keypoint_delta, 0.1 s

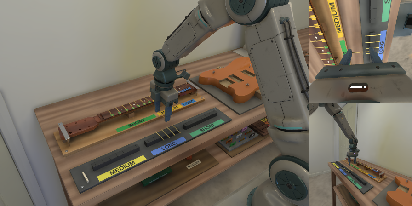R 44 578 723, 0 100 0, 55 0 -84, 54. Base. Camera 650, 2 59 81, 100 -3 0

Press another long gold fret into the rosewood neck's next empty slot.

R520491552505500492494500508 B500500500
